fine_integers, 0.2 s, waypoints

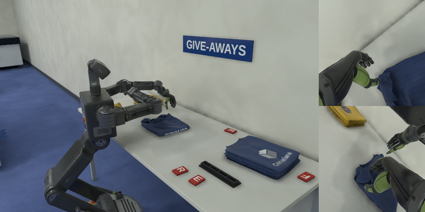R 386 213 107, 1 1 -100, 89 46 1, 49, tips 15 15 124, 21 79 125, 4 79 125, -13 80 122, -28 82 109. L 632 255 102, 0 -1 -100, -98 -21 0, 50, tips 15 -14 125, 21 -79 125, 4 -79 125, -13 -80 122, -28 -82 109. Base. Camera -181 -1565 828, 34 88 -34, 93 -38 -3
38627,21309,10720,16289,26829,120,4938,1469,1484,12449,2128,7902,12510,380,7942,12536,-1300,7977,12198,-2802,8155,10933,63199,25541,10228,24372,-19703,93,4991,1475,-1444,12450,2114,-7926,12523,374,-7944,12515,-1279,-7972,12193,-2758,-8171,10934,0,0,0

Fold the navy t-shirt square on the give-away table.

38787,20763,10900,16115,26938,97,5048,1480,1458,12449,2125,7922,12511,384,7952,12534,-1297,7998,12200,-2797,8174,10931,63165,25524,10353,24410,-19644,90,5032,1493,-1457,12451,2110,-7858,12524,378,-7953,12512,-1276,-7992,12195,-2752,-8190,10931,-3,-9,-2
